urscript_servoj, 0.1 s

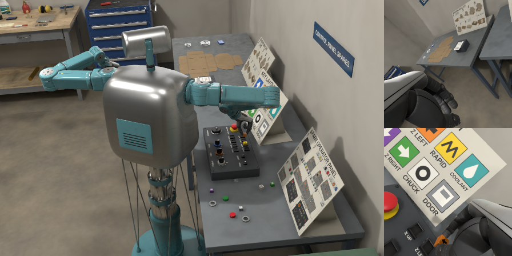R joints 82 66 -119 134 27 -88 129, 346 -337 110, 0 0 -100, 69 -72 0, 6, tips 15 31 124, 16 60 125, 6 45 63. L joints 96 113 -83 139 79 -65 29, 312 420 319, 0 1 -100, -100 -1 0, 8, tips 15 -35 125, 24 -58 125, 6 -59 126. Torso joints 414. Base. Camera -1421 -938 1304, 76 39 -53, 43 -90 -6
servoj([1.4229, 1.1593, -2.0720, 2.3317, 0.4649, -1.5383, 2.2507]) # right
rq_move(240) # right
set_thumb([0.015, 0.031, 0.124]) # right
set_index([0.016, 0.060, 0.125]) # right
set_middle([0.006, 0.045, 0.063]) # right
servoj([1.6819, 1.9780, -1.4407, 2.4273, 1.3857, -1.1281, 0.5093]) # left
rq_move(233) # left
set_thumb([0.015, -0.035, 0.125]) # left
set_index([0.024, -0.058, 0.125]) # left
set_middle([0.006, -0.059, 0.126]) # left
set_torso([0.414])
set_base([0.000, 0.000, 0.0000])

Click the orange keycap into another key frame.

servoj([1.3548, 1.0545, -2.0238, 2.2522, 0.5393, -1.6327, 2.4251]) # right
rq_move(255) # right
set_thumb([0.017, 0.039, 0.122]) # right
set_index([0.017, 0.052, 0.123]) # right
servoj([1.6820, 1.9786, -1.4411, 2.4271, 1.3864, -1.1271, 0.5085]) # left
rq_move(232) # left
set_thumb([0.015, -0.035, 0.124]) # left
set_index([0.024, -0.059, 0.126]) # left
set_base([0.000, 0.000, -0.0002])
